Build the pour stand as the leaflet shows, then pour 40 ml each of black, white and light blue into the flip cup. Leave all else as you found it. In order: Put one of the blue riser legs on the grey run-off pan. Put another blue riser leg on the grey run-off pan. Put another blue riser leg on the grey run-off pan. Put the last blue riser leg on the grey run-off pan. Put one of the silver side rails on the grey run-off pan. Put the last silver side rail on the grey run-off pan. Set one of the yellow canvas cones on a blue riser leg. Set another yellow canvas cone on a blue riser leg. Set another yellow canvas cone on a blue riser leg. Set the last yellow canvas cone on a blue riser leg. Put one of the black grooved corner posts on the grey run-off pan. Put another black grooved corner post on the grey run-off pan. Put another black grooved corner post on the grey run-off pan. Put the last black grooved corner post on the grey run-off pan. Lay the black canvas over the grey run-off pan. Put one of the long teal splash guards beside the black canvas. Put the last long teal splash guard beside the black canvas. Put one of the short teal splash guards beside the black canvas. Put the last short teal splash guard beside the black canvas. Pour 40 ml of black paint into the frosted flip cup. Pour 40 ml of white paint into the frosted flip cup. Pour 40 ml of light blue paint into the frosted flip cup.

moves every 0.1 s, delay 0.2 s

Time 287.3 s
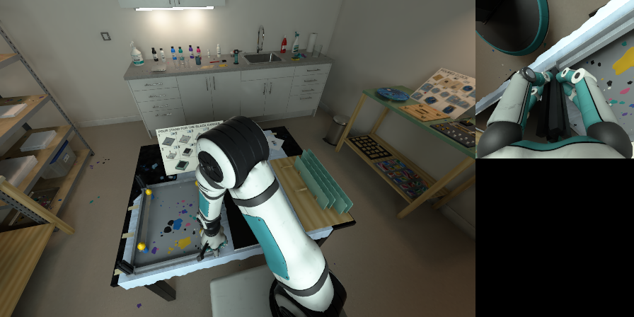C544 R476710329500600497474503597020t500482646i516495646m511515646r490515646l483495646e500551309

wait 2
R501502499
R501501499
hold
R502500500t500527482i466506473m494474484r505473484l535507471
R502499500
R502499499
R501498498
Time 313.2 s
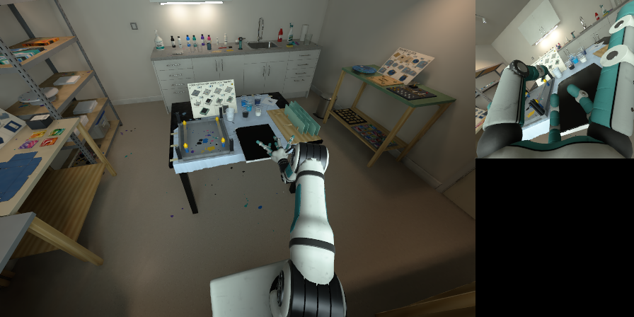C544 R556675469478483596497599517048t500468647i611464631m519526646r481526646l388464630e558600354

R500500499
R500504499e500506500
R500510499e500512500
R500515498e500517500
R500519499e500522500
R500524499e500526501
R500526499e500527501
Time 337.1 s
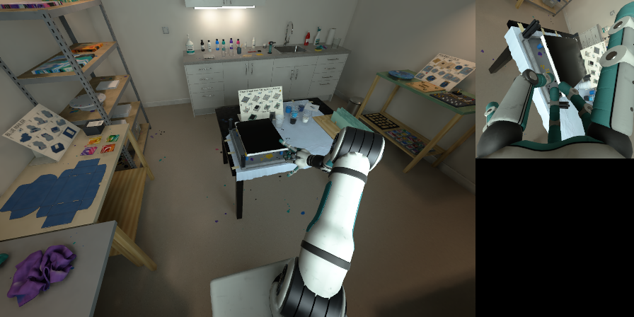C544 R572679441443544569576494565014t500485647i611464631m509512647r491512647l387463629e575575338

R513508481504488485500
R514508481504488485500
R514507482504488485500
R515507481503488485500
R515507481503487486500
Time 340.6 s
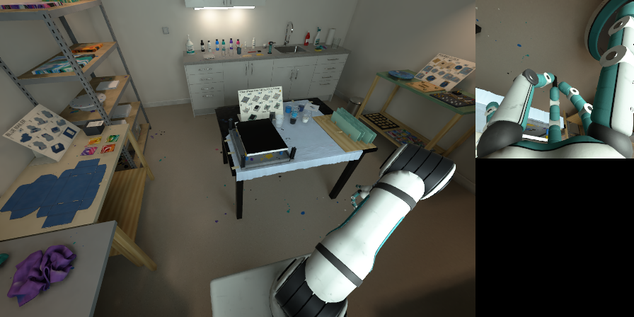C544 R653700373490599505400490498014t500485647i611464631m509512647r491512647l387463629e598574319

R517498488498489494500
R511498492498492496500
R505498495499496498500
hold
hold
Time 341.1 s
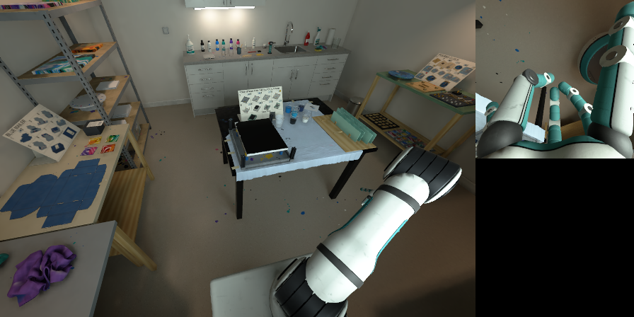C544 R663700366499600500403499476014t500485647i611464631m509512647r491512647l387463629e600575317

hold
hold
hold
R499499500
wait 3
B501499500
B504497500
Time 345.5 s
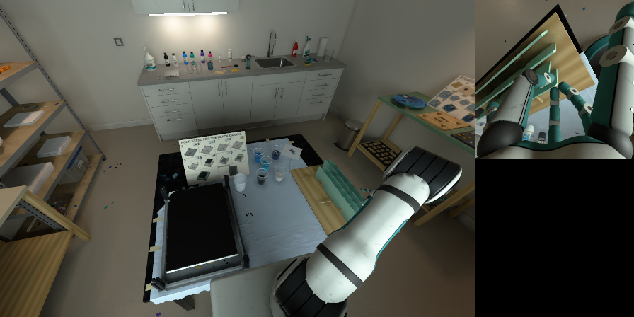C544 R663700366500600500403500477014t500485647i611464631m509512647r491512647l387463629e598575314

B527477499
B524481499
B520484500
B515487500
B511491500
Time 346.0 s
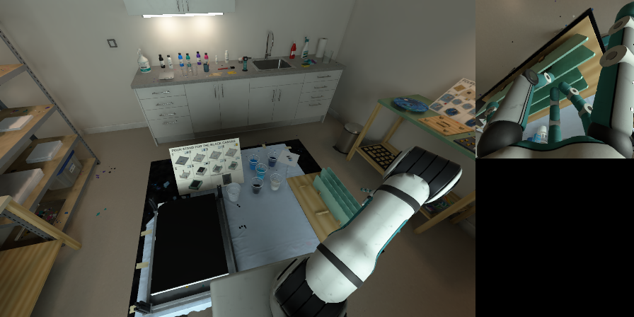C544 R663700366500600500403500477014t500485647i611464631m509512647r491512647l387463629e599575315

B507495500
hold
hold
hold
hold
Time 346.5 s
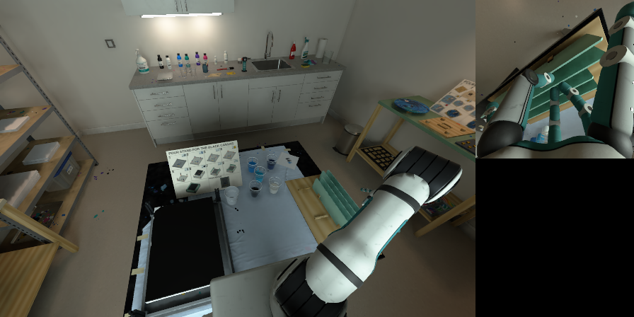C544 R663700366500600500403500477014t500485647i611464631m509512647r491512647l387463629e599574316

hold
hold
hold
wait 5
R497502510
R494505522
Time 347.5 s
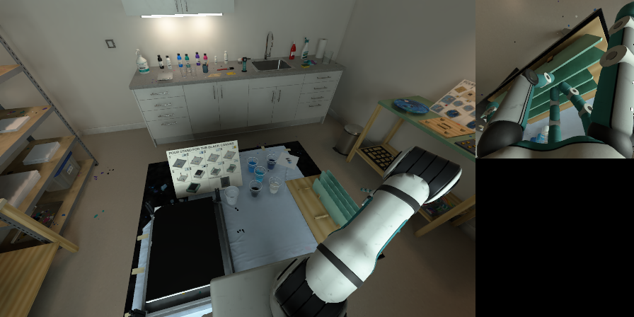C544 R663700366500600500403500477014t500485647i611464631m509512647r491512647l387463629e600575317

R491508534
R490509541
R489510543
R490511541
R492515530
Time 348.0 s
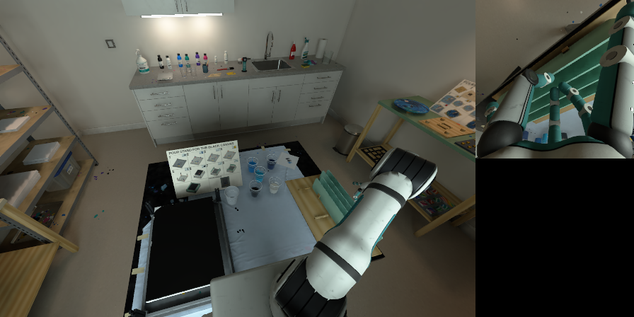C544 R660704382500600500403500477014t500485647i611464631m509512647r491512647l387463629e599582324

R495519518
R498517507
R499513501
hold
R499501498
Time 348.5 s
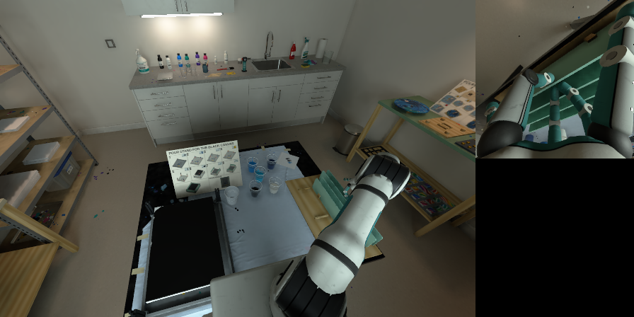C544 R657713393500600500403500477014t500485647i611464631m509512647r491512647l387463629e598594331

R500499499
Rt500502500i502499498m499499500r501499500
Rt500505500m497496500r503496500
hold
Rt500505500m497496500r504495500
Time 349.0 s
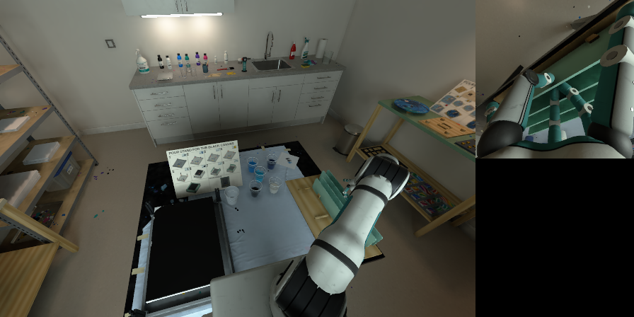C544 R657714393500600500403500477013t500486647i611464631m508512647r491512647l387463629e598595332

Rt500505500m497495500r504495500
Rt500505500m495494502r505494502
Rt500505497m495495497r506493498l501500501
Rt500514490i498501502m490488488r510487488l504502504
Rt500523481i495502504m485481479r515481479l506502505
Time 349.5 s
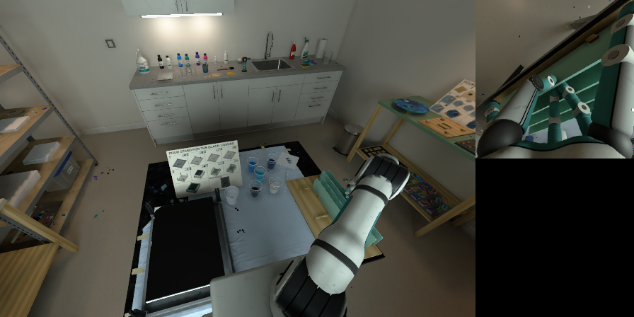C544 R657714394500600500403500477004t500491648i612464630m507508651r493508651l387463629e598595332

Rt500525480i493502506m485481480r515481479l506502505
Rt500523482i493502506r515481481l506502505
Rt500521484i496501503m486480483l506502505
Ri497501502r514480483l506502504
Rl506502504
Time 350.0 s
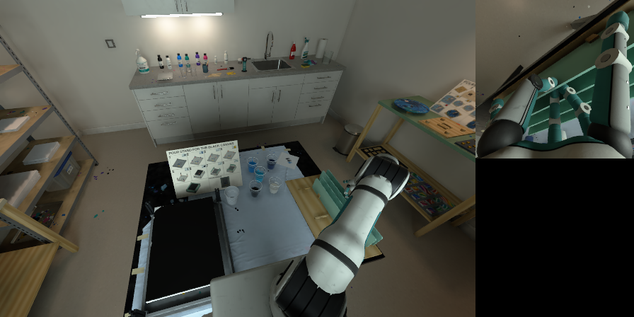C544 R657714393500600500403500477001t500494645i603466638m506508647r494508647l395466635e598596332

Rt500521484i497501502l506502504
Ri496501502l507502504
Ri496501502l507502504
Ri496501502l506502503
Ri495502503l505502503
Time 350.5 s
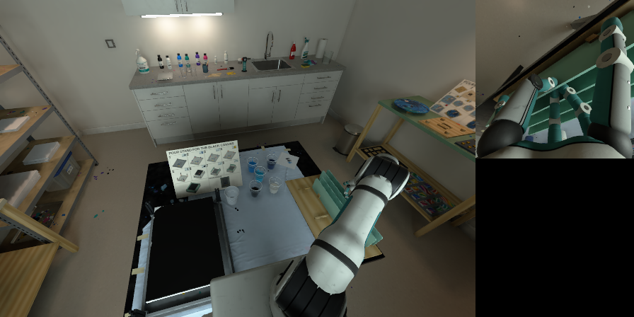C544 R657714393500600500403500477001t500494645i598468641m506508647r494508647l405469642e598596332

hold
hold
R500482498
R500466498
R499453499
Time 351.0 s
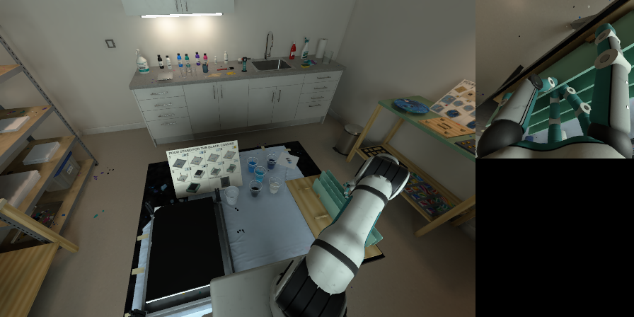C544 R657714393500600500403500477001t500494645i592470644m506508647r494508647l410471645e598596331

R499450499
R499446499
R496448498i499500500r514481484
R481459494
R465474490
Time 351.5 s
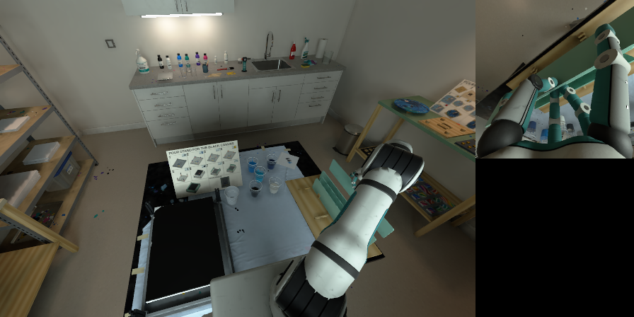C544 R657689393500600500403500477001t500494645i592470644m506508647r494508647l411471645e595582328

R453486487500500501500t500522483i498501501
R447494486
R445499485499501502500
R445499485
R446499484
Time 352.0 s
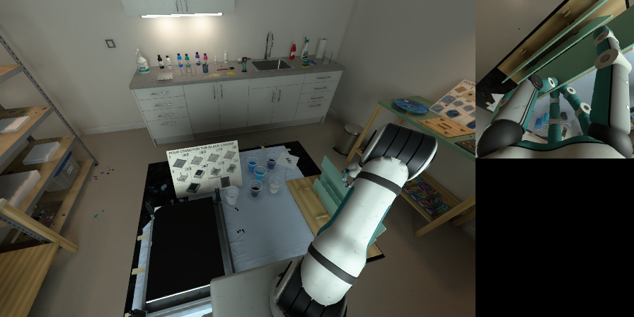C544 R636679388499600500403500477001t500494644i590471645m506508647r494508647l411471645e583563322

R446498484500500501500
R445499484
R445499485499500502500
R446499485
R446498485
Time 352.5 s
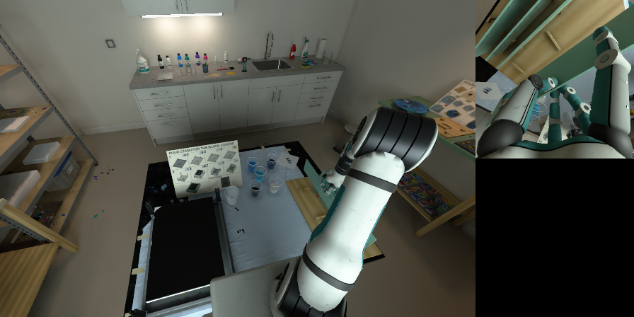C544 R607680380498600500403498478001t500494644i589471645m506508647r494508647l411471645e570550316

R446499484500500502500
R446499484
R447499485m486479482r514482485
R446499485500500502500
R446499485
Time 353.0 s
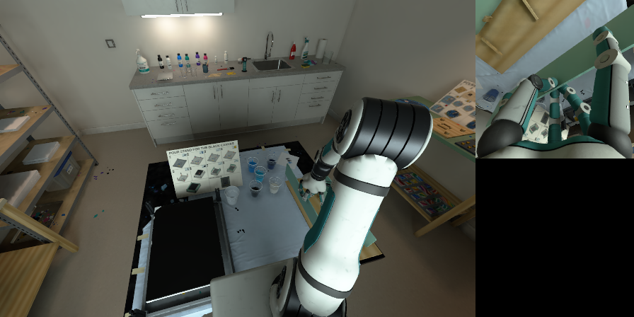C544 R579680372496600499403496478001t500494644i589471645m506508647r494508648l411471645e557542310

R447499485
R447499485499500502500
R446499485
R446499485
R447499485500500502500
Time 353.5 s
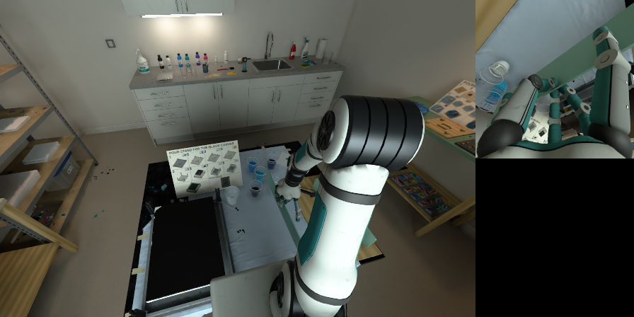C544 R553680365495600499403494478001t500494644i589471645m506508647r494508648l411471645e546538303

R447499485
R447499486500500502500
R447499486
R447499486499500502500
R446499485
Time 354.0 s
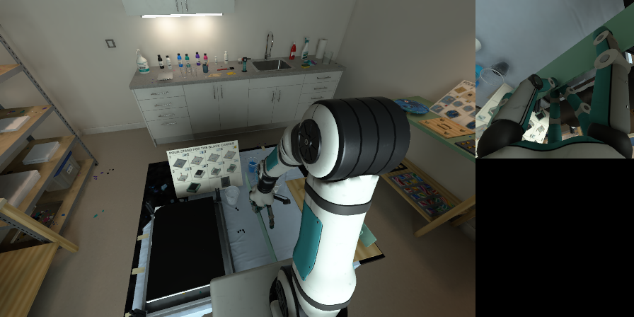C544 R522680357493600499403493478001t500494644i589471645m506508647r494508648l411471645e537536298

R447499486500500502500
R449499487500500503500
R454499488
R467500491
R480502495
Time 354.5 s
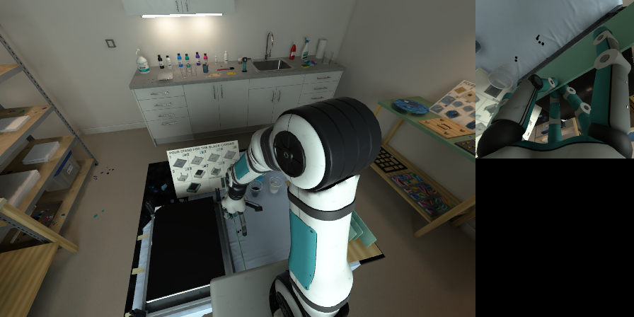C544 R494680349491600498403491478001t500494644i589471645m506508647r494508648l411471645e528536296

R492503498
hold
R501500500t500522483r513483486
R501500500500500501500
hold
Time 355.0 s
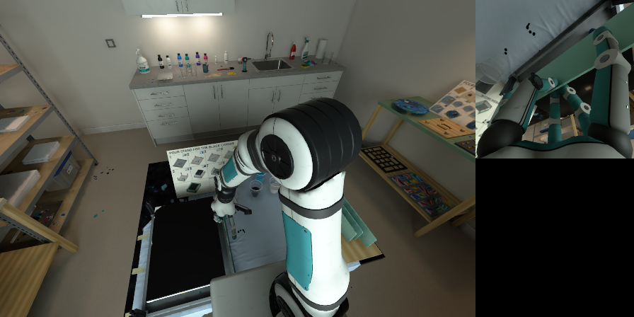C544 R486681347490600498403490478001t500495644i589471645m506508647r494508648l411471645e524537297

hold
R501498499
hold
hold
hold
R502500500
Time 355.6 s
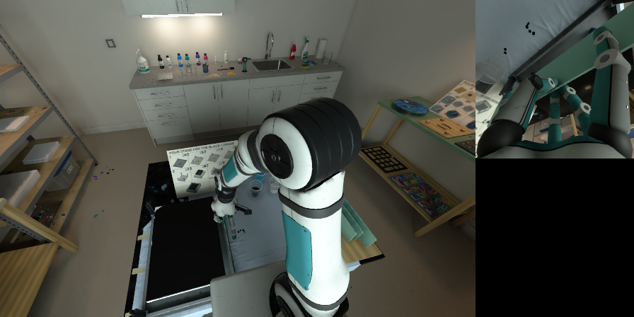C544 R486681347490599498403490478001t500495644i589471645m506508647r494508648l411471645e524537297

R503500500
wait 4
Rt500523482
hold
hold
R501500499
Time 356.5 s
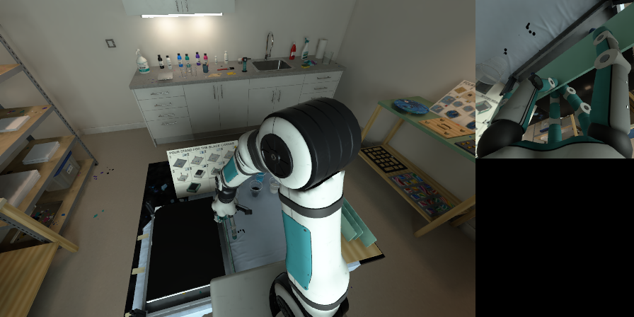C544 R486682347490599498403490478001t500495644i589471645m506508647r494508648l411471645e524537298

R500502499499500500500
R500504500498500501500
R500505500
R501504500499500501500
R501504500
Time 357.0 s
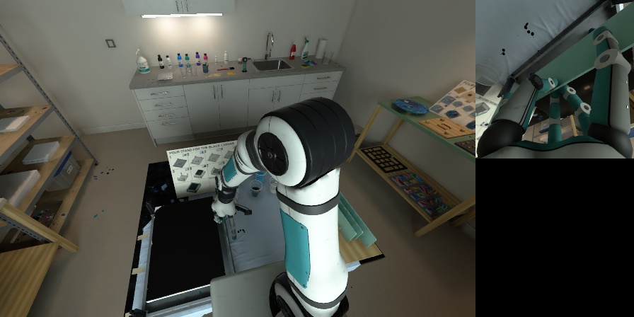C544 R486683348489599496403489478001t500495644i589471645m506508647r494508648l411471645e523538299

R501504500
R501504500
R501503500
R501501501m485478481r513484487
R501501502
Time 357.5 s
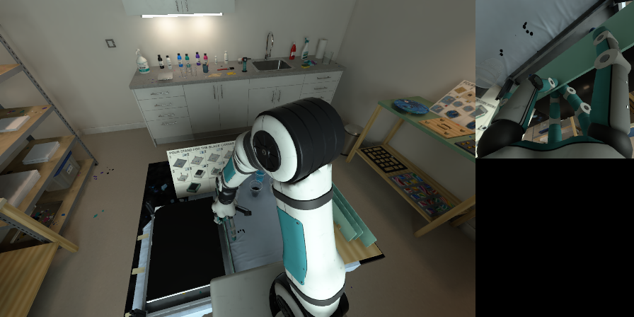C544 R486686348489599495403488478001t500495644i589471645m506508647r494508648l411471645e522539302

R501501500
R501501498501500500500
R502501497
R502501497501500501500
hold
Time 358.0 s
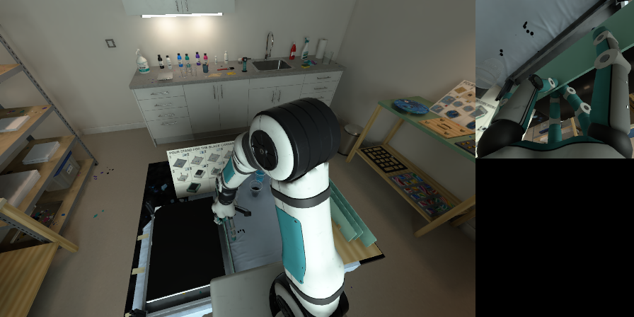C544 R485687348489599496403488478001t500495644i589471645m506508647r494509648l411471645e521540303

hold
hold
R502501500500501503500
R503503500500501505500
R503505500
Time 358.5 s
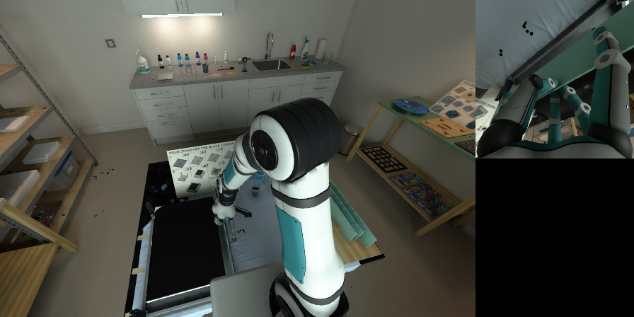C544 R486688348488599496403487478001t500495644i589471645m505508647r494509648l411471645e521539303

R502506499
R501507499
R501507499
R501505499
R501503499501500501500
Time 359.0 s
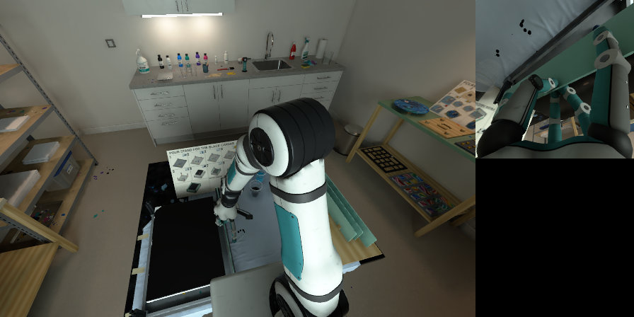C544 R486691348484599496404484479001t500495644i589471645m505508647r494509648l411471645e521541306

R501501499
hold
hold
R501492499
R501484499
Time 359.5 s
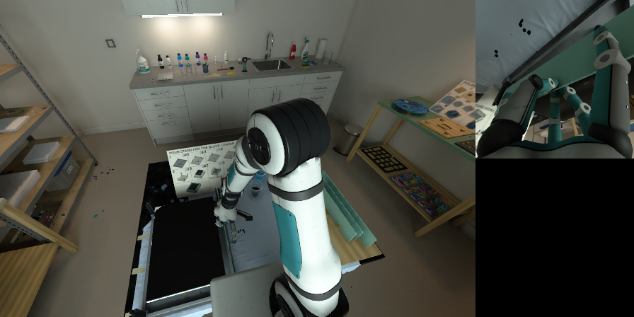C544 R486693348483599497404483479001t500495644i589471645m505508647r494509648l411471645e520542307

R502479499
R502479499
R501479500
R501480500
R501483499
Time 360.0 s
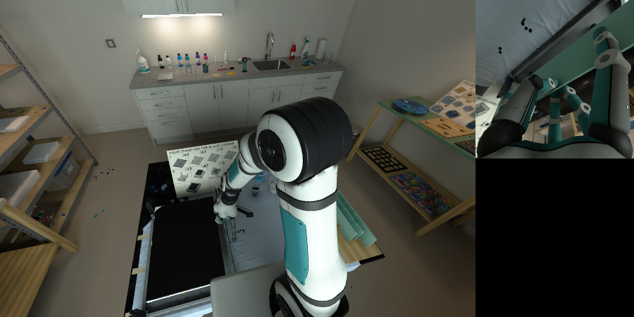C544 R486684348483599497404483479001t500495644i589471645m506508647r494509648l411471645e523538301

R501486499
R501491500
R501494500
hold
hold
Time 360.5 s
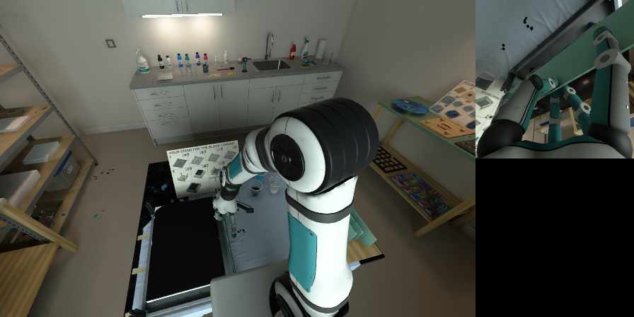C544 R486678348483599497404483479001t500495644i589471645m506508647r494509648l411471645e527536295

hold
R501506499
R501513498499501500500
R501514498
R501510499m484477480
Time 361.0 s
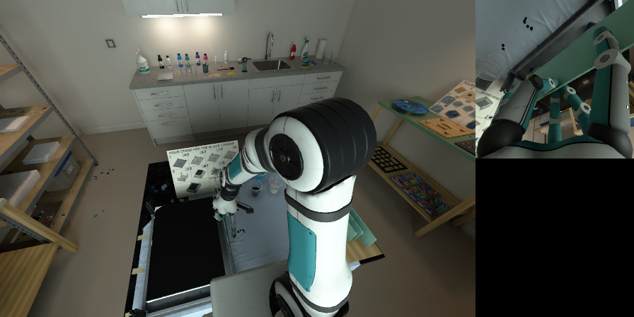C544 R486679348483599497404483479001t500495644i589471645m506508647r494509648l411471645e526536296

R501505498
R501503498
hold
hold
hold
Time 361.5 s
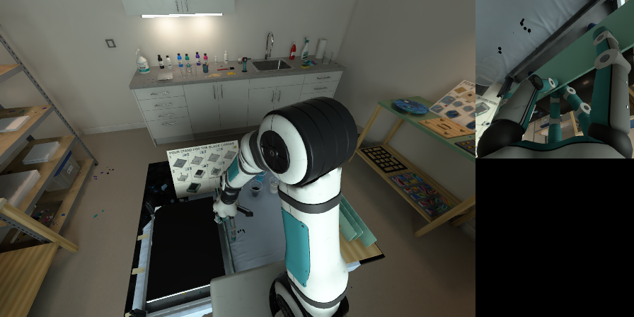C544 R486684347483599496404483480001t500495644i589471645m505508647r494509648l411471645e524538300

R501499499
hold
R500500499499500500500
R500502500
R501503500499500500500
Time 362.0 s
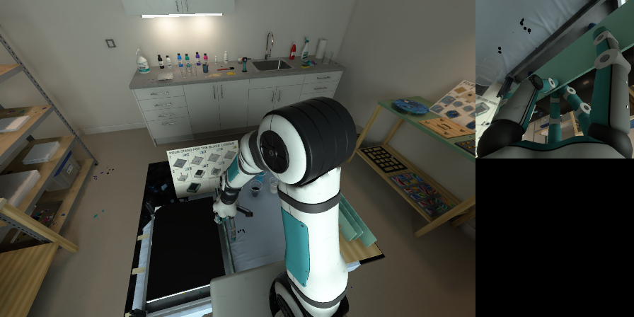C544 R486684347483599496404483480001t500495644i589471645m505508647r494509648l411471645e524538300

R502504500
R501504500
R500502502
R500500502
R501500501
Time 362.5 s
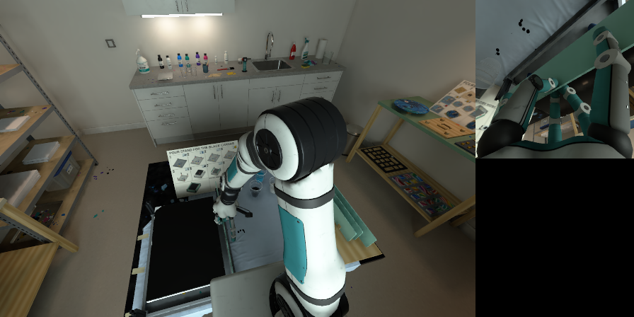C544 R485686348484598495404483480001t500495644i589471645m505508647r494509648l411471645e523539302

R502501499501500500500
R502502498
R502502497501500500500
R501502497
R501501498501500500500
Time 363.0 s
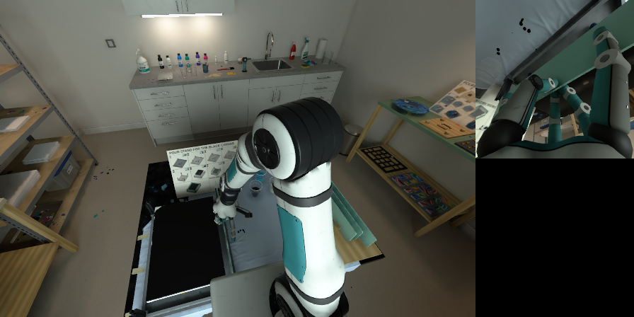C544 R485688348484599496404483480001t500495644i589471645m505508647r494509648l411471645e522539303

hold
hold
R502501499
R502504499m484477479r513485488
R502506499
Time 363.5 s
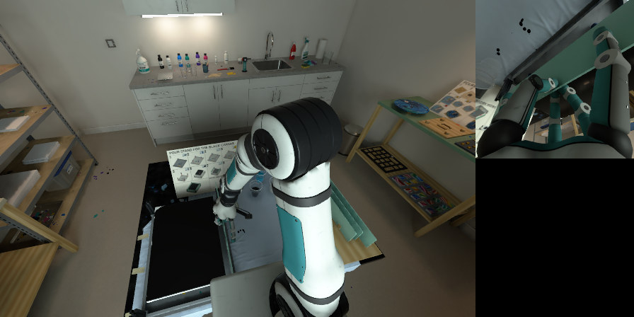C544 R485688348484599497403483480001t500495644i589471645m505508647r494509648l411471645e522540303

R502506500
R502507500
R503507499
R502505499501500500500
R502503500
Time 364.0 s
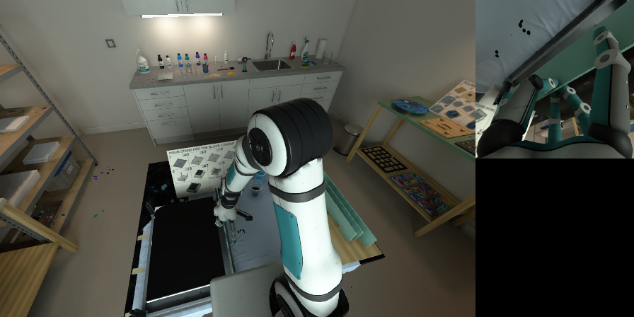C544 R486692348484599496403483480001t500495644i589471645m505508647r494509648l411471645e520541306

R502502499
hold
R501499499
hold
R501500499
R502507499
R502515500501500500500
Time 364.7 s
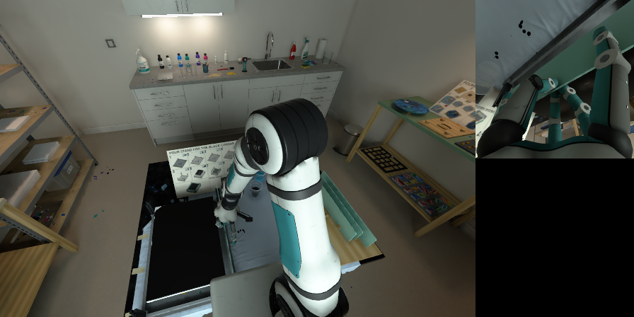C544 R486694348484599497403484480001t500495644i589471645m505508647r494509648l411471645e520542308

R501519500
R501520499501500500500
R502520499
R502518500
R501515500
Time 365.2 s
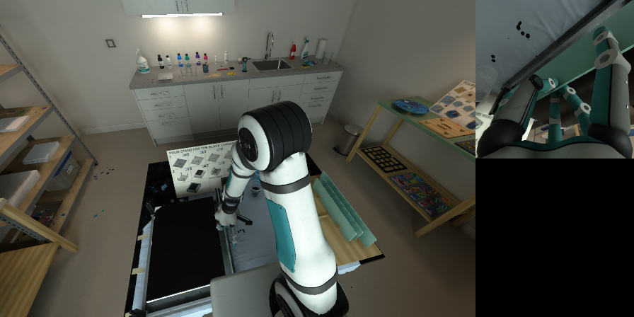C544 R486702348484599498403484480001t500495644i589471645m505508647r494509648l411471645e516546314

R501512499
R502508499
R502504499
R501502499
hold
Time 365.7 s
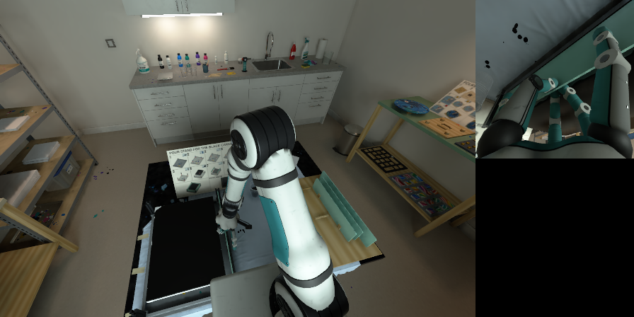C544 R486710348484599498403484480001t500495644i589471645m505508647r494509648l411471645e513552320

hold
R501499499
Rt500521483m483477478
hold
hold
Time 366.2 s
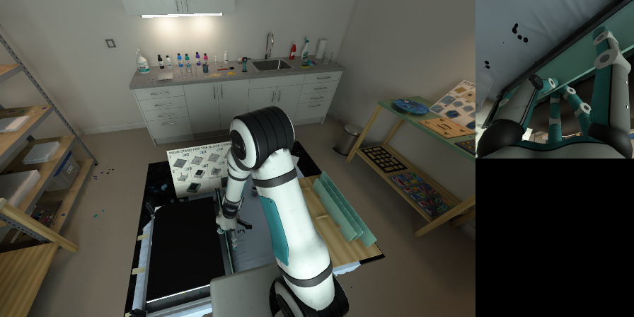C544 R486710348484599498403484480001t500495644i589471645m505508647r494509648l411471645e513552320

Rt500519486m485480482r511487490
Rt500508495m493491494r505494497
Rt500499500m500499500r499500500
Rm501500500r499500500
Rm501500499r499500499
Rt500500499m501500499r500501499
Rt500498499m501501499r499502499
Rt500494500i506498497m503504499r497504499l494498497
Rt500491502i513496492r498503499l487496492
Rt500494502i513496492m502502500r499501499l484495489
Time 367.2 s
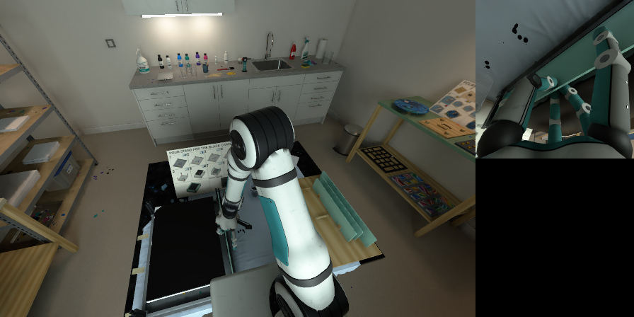C544 R486710348484599498403484480007t500493644i589471645m507511647r492511648l411471645e513552320

R501499500i513496491l485495489
R501489500t500500501i511496492m500499500l490496492
R503476500t500500501i509497493r500499500l493498495
R519475501i506498495l496499496
R539483503500500499500
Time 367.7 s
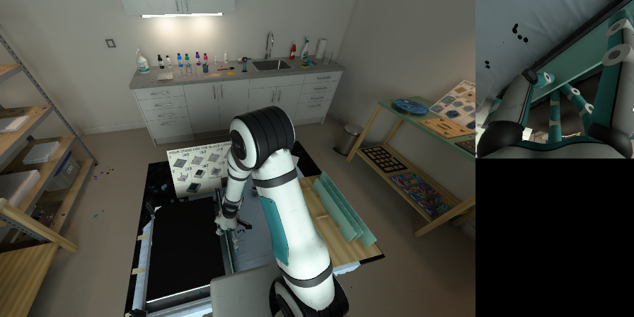C544 R486709348484599498403484480016t500485646i607466634m510514647r491513647l392465633e513551319

R551491507l499499499
R554495508500500498500
R555497508
R555497508501499498500
R556497508501499498500
